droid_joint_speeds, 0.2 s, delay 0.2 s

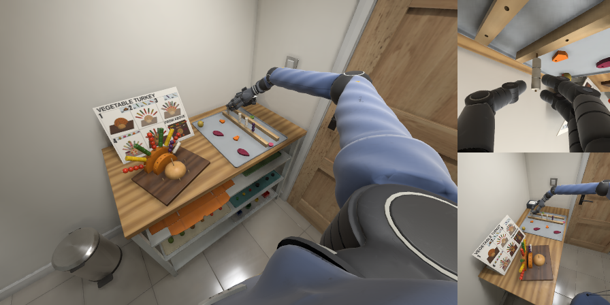R joints 86 59 -100 57 -33 42 -32, 1018 -595 107, 53 62 -58, -77 64 -2, 25, tips 0 -24 177, 15 23 178, -15 23 178. Torso joints 706. Base. Camera 128 -52 665, 62 -37 -70, -51 -86 0

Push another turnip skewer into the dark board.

[-0.02, -0.02, 0.01, -0.02, 0.02, -0.01, 0.00, 0.92, 0.000, 0.013, 0.000, 0.000, -0.012, 0.000, 0.000, -0.009, 0.000, 0.000, 0.000, 0.000, 0.00]
